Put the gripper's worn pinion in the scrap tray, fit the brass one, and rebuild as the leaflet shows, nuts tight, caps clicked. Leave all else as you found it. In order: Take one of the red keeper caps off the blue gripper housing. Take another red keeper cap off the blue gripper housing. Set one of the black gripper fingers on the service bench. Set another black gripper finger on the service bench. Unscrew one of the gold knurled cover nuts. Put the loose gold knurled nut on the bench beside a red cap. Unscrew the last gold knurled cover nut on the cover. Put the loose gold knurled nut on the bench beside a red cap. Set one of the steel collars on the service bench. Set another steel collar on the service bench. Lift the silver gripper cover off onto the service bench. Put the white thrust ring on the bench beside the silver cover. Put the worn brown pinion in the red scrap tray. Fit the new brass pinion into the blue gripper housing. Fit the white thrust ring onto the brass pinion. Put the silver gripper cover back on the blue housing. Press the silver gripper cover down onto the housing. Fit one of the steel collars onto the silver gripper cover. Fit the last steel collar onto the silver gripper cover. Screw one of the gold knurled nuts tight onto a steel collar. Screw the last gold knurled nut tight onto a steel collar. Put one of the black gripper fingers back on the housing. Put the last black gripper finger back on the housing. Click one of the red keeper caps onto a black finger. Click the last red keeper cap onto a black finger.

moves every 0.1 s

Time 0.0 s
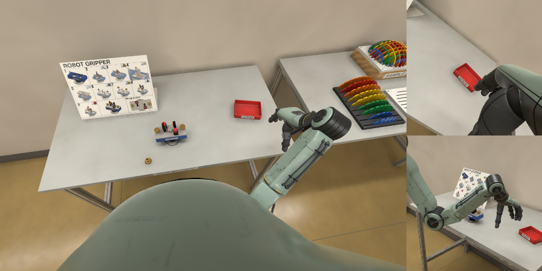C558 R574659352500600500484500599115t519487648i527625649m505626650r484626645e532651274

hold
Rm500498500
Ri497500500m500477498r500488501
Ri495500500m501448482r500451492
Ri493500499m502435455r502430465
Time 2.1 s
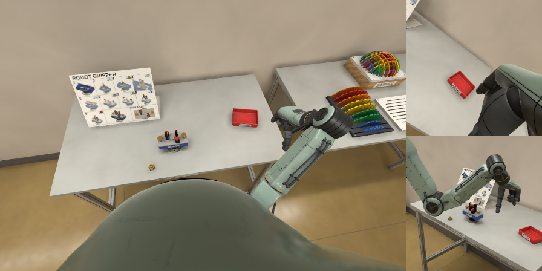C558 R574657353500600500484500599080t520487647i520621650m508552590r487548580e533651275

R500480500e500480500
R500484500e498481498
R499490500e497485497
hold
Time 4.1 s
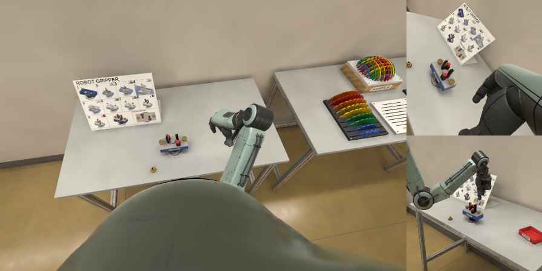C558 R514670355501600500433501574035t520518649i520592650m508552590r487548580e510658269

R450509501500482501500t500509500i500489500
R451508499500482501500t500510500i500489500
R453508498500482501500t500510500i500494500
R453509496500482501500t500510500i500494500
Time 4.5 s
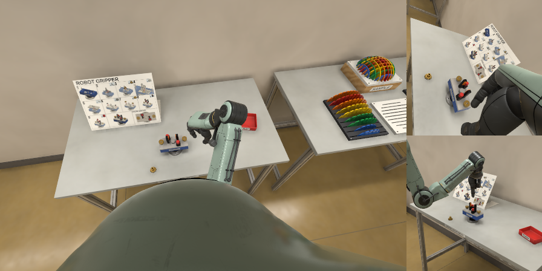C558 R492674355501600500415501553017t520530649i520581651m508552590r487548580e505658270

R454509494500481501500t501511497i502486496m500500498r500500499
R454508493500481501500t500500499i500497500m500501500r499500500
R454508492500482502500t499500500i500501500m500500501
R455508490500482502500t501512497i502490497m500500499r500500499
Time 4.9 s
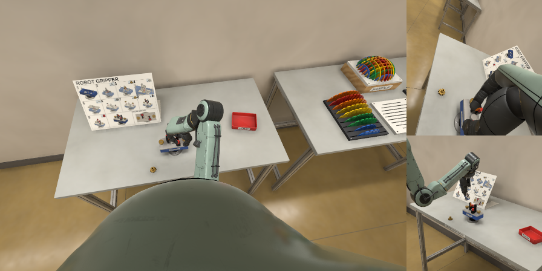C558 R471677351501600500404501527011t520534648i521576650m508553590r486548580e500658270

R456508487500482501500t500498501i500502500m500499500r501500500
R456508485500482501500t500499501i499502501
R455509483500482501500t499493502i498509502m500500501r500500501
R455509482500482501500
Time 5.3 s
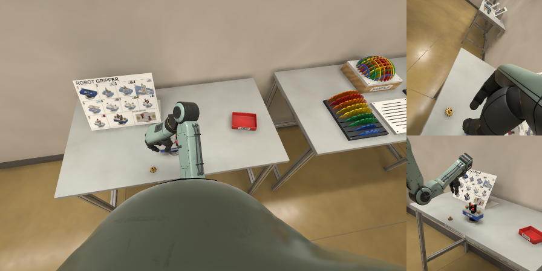C558 R452681343501600500400501499010t520535649i521576650m508552590r487548580e494658271

R455508480500482501500
R454508478500482501500
R454509477500482501500
R454509477499483501500
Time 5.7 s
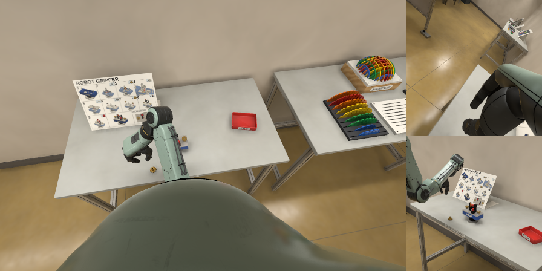C558 R431685333501600500404501472011t519535649i521577650m508552590r487548580e488657271

R454509478499484501500
R454509478500485501500
R453509477500485501500
R453508477500486501500
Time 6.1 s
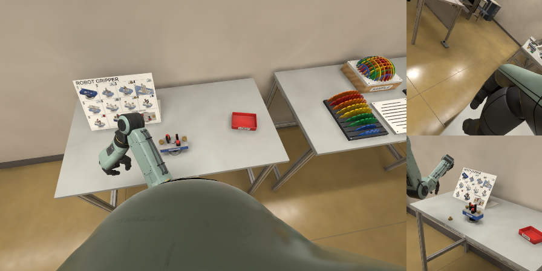C558 R411690322501600500413501450011t519535649i521577650m508552590r487548580e480656272

R454508478500488501500
R457508479500490501500
R465507483500493501500
R474504488500495501500
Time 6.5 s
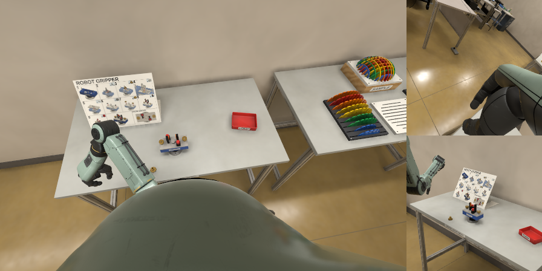C558 R394693314501600500421501438011t519535649i521577650m508552590r487548580e471653274

R487501494
R496500499
hold
hold
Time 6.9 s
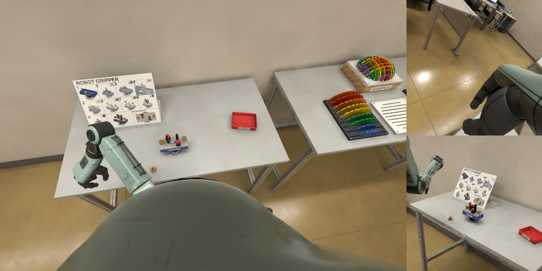C558 R391693313500600500422501437011t519535649i521577650m508552590r487548580e469652274

hold
B503500494
B507500484
B512500472
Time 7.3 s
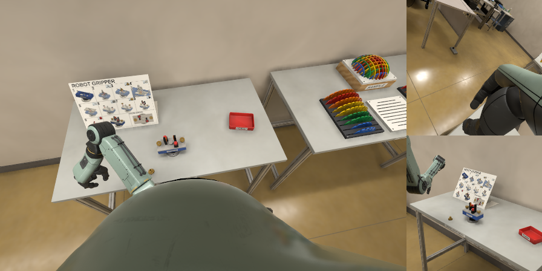C558 R392693313500600501422501437011t519535649i521577650m508552590r487548580e469653274

R502500503 B516499462
B520499453
B523499448
B525499443
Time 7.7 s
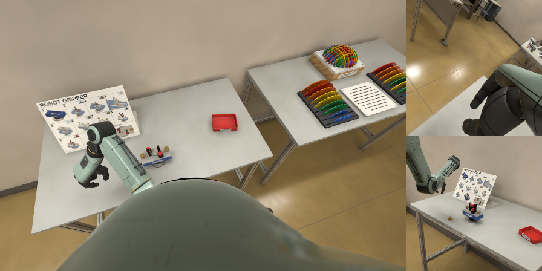C558 R392693313500600500422500437011t519535649i521577650m508552590r487548580e468653272

B526499439
R501500501 B526498438
B525498441
B524499447
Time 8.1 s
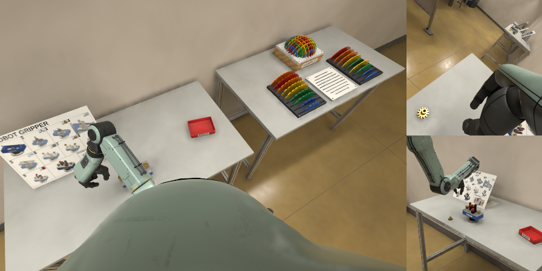C558 R392693313500600500422500437011t519535649i521577650m508552590r487548580e468653272

B522499453
R499500498 B518499459
B513499468
B509500480
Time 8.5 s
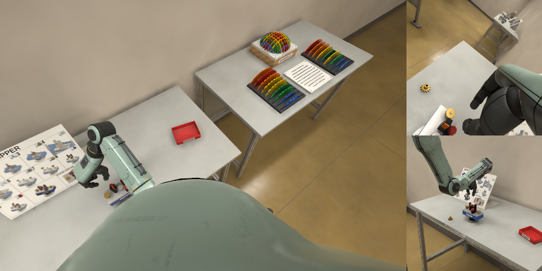C558 R392693313500600500422500437011t519535649i521577650m508552590r487548580e469653273

R500499498 B504500491
R499499498500500500500
hold
hold
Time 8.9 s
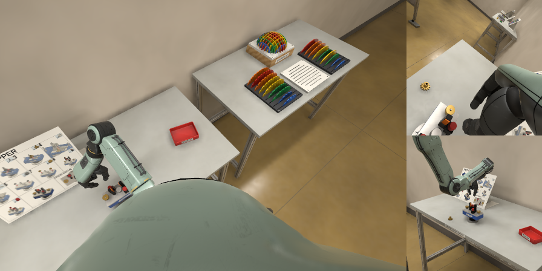C558 R392693313500600500422500437011t519535649i521577650m508552590r487548580e469653274

hold
hold
R501499501
R500502501
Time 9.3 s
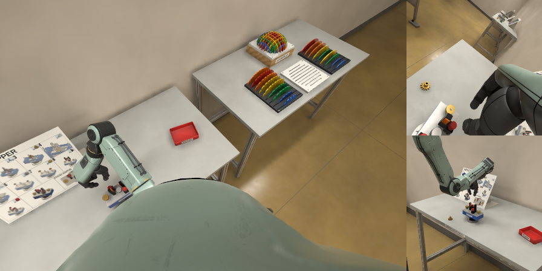C558 R392693313500600500422500437011t519535649i521577650m508552590r487548580e469652274

R500520500
R500539500
R501544500500501500500
R501538501
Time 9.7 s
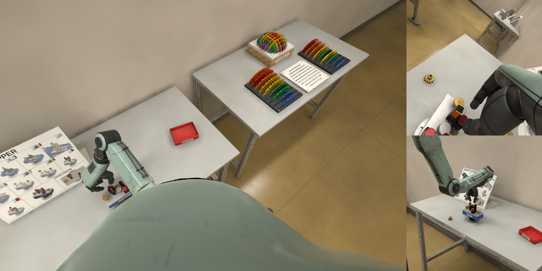C558 R392709313501600499422500438011t519535649i521577650m508552590r487548580e470653273

R500527500
R500516500
R500507500
hold
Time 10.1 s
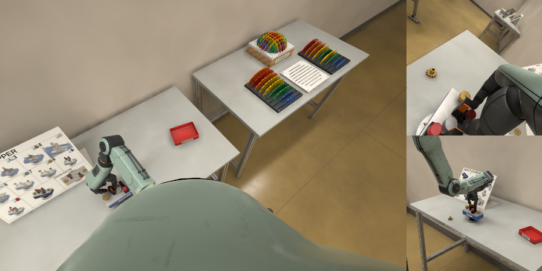C558 R392715313500600500421500438011t519535649i521577650m508552590r487548580e470653273

hold
Rt500502500i500499500
Rt500506500i500496500
hold
Rt500505500i501496500
Rt500499500i501496500
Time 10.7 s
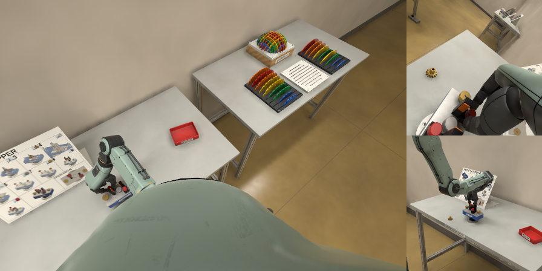C558 R392715313500600500421500438005t519539649i521574650m508552590r487548580e470653273

Rt500503499i500498500
Rt501509497i501493498m500500497r500500497
Rt502515496i502488496m500499496r500500496
Rt501516495i502487495
R500500500500499500500t501516495i502487495m500500496r500500496
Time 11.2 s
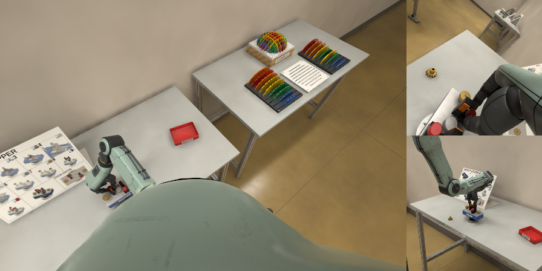C558 R392715313500600500422500438002t519541648i522572650m508552586r487548576e470653273

R500499500500498500500m500500496
R500496499500498500500m500500496r500500497
R501492498500498500500t502515496m500500496r500501497
R501490499
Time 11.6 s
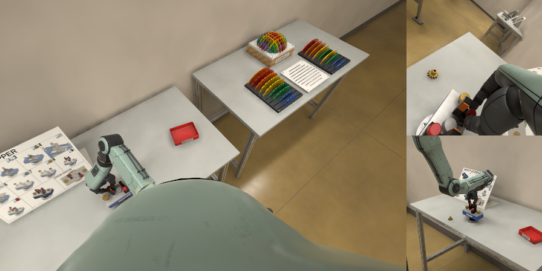C558 R392713313500600500424500436002t520541648i521572649m508552581r487549572e470653273

R501487500m500500496r500501497
R500478500
R501470499i502486496m500501497r500501497
R506464495
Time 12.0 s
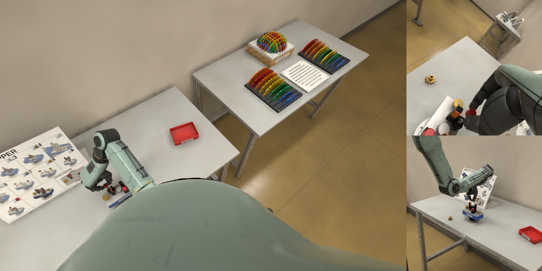C558 R392702312500600500424500436002t520542648i521573650m508553577r487550569e470653273

R513463488
R525475477i502485495m500501499r500501499
R536490467
R540501463499500500500
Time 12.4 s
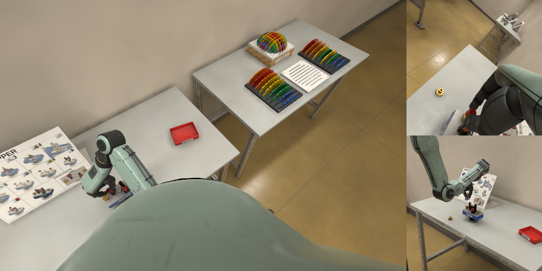C558 R405693302499600501423500436003t520542648i521573650m508554576r487551568e478657265

R539508464499501500500
R533523470
R525538477499501499500
R517548485
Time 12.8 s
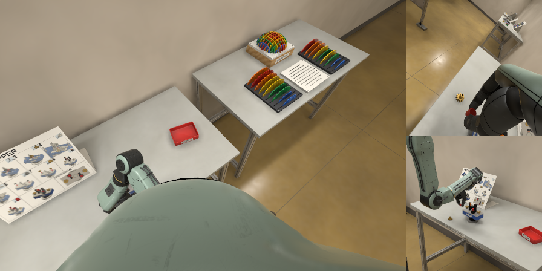C558 R418705290499600500422500437003t520542648i521573650m508554576r487551568e492662250

R511552490
R506553494500501500500
R504553496
R502548498
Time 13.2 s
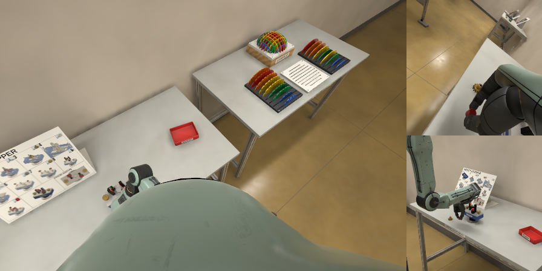C558 R420729287500600499422500438003t520542648i521573650m508554576r487551568e496662245

R501541499
R500528500
R500516500
R500507500
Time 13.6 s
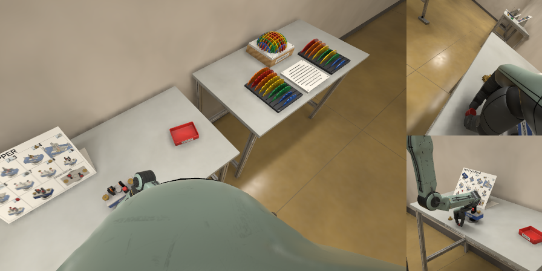C558 R420740287500600499422499438003t520542649i521573650m508554576r487551568e495662246

hold
hold
R500500500
hold
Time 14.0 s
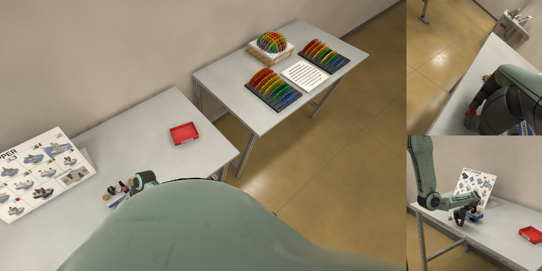C558 R420740288500600500422500438003t520542649i521573650m508554576r487551568e494662246

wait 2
Rt501508498i501491498
R500501500t500501500i500498500
Rt500499500i500501500
hold
Rt500500499i500501500
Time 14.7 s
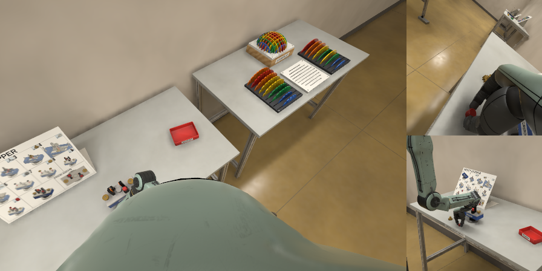C558 R420739288500600500422500438005t520540649i521574650m508554576r487551568e494662246

Rt500499500i500501500
Rt500497500i499504500
R500499499t500497500
R500494499i499504500
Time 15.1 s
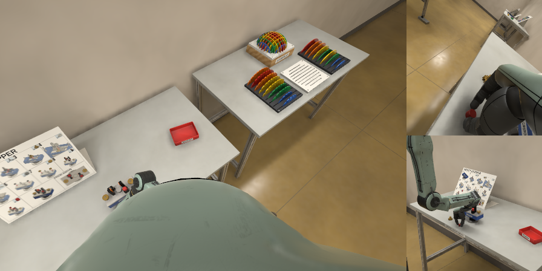C558 R420739287500600500422500438010t520537649i520578650m508554576r487551568e495662246

R500487500t500497500i500501500m500500502r500499503
R500477501i500499500m500497505r500499506
R500467501t500499500m500500506r500499506
R499458503m500500505r500499507
